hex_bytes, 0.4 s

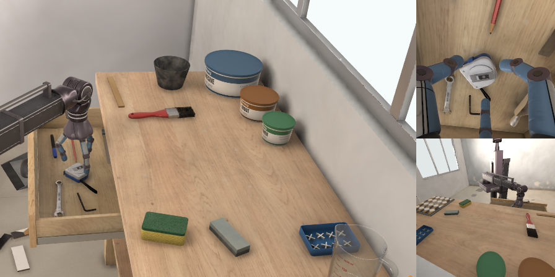R -291 1159 1671, 2 100 -2, 100 -2 -1, 82, tips 0 -45 147, 28 16 147, -60 34 147. Camera 1935, 6 53 85, 99 -11 0

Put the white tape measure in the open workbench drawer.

7FA80D6007FA7FC8006C5800800800800800800800800800
